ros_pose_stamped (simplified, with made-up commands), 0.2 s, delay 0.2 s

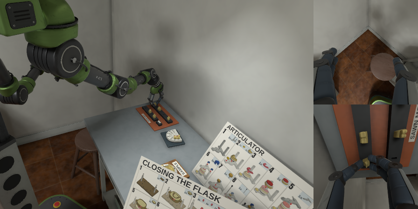R 770 -226 38, 0 0 -100, -86 50 0, 9, tips 0 -13 145, 12 13 146, -12 14 146. L 610 416 53, 57 20 -80, 21 -97 -9, 126, tips 0 75 145, 12 -74 147, -12 -74 147. Base. Camera -331 -768 849, 75 36 -56, 48 -87 9
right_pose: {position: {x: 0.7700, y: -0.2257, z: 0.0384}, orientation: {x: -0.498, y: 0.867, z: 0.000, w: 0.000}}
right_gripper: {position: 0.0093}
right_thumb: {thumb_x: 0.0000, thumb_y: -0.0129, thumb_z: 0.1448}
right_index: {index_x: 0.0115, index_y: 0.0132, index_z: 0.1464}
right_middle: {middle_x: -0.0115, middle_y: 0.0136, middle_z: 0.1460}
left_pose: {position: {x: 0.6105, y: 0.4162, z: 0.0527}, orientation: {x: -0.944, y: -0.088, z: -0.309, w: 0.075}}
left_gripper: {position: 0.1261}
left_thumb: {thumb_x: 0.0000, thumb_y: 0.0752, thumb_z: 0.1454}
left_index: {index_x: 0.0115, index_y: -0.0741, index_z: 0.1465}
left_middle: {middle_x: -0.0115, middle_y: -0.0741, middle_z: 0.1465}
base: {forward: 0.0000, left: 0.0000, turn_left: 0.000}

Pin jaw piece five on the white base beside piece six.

right_pose: {position: {x: 0.7699, y: -0.2259, z: 0.0492}, orientation: {x: -0.498, y: 0.867, z: 0.000, w: 0.000}}
right_gripper: {position: 0.0000}
right_thumb: {thumb_x: 0.0000, thumb_y: -0.0056, thumb_z: 0.1422}
right_index: {index_x: 0.0115, index_y: 0.0069, index_z: 0.1444}
right_middle: {middle_x: -0.0115, middle_y: 0.0077, middle_z: 0.1441}
left_pose: {position: {x: 0.6104, y: 0.4162, z: 0.0528}, orientation: {x: -0.944, y: -0.088, z: -0.310, w: 0.075}}
